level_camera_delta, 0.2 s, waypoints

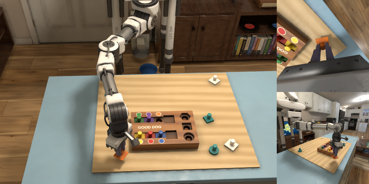R -71 1010 687, 0 100 0, -51 0 -86, 17. Base. Camera 1093, 0 71 71, 100 0 0

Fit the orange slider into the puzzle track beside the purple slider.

R531473528500489500490 B500500500
